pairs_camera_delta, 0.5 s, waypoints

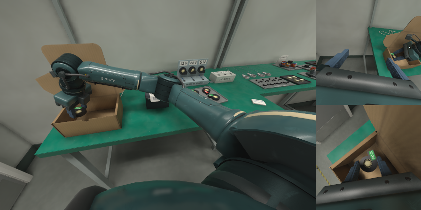R -336 23 446, -38 64 67, 24 -63 74, 50. L -556 -12 232, 4 -18 98, 100 4 -4, 110. Base. Head -31 40. Camera 373, 0 -76 -65

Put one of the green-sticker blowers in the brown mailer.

R: position x=+0 y=+33 z=+28 rotation rx=+0.0 ry=-0.3 rz=+0.4 grip=+11 | L: position x=+0 y=+0 z=+0 | base forward=+0 left=+0 turn_left=+0.0 | head pan=+0.1 tilt=+0.0
